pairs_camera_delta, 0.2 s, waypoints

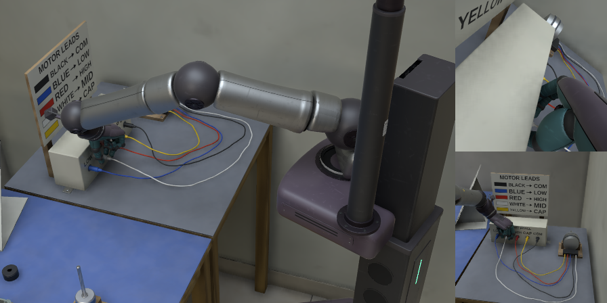R -329 10 1778, -2 78 63, 39 -57 72, 22, tips 15 28 124, 24 65 126, 7 65 125, -10 41 65, -21 39 59. Base. Camera 1157, -1 -79 -62

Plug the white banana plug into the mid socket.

position x=+16 y=-13 z=-24 grip=+1 thumb thumb_x=+0 thumb_y=+0 thumb_z=+0 index index_x=+0 index_y=+0 index_z=+0 middle middle_x=+0 middle_y=+0 middle_z=+0 ring ring_x=+0 ring_y=+0 ring_z=+0 little little_x=+0 little_y=+0 little_z=+0 | base forward=+0 left=+0 turn_left=+0.0
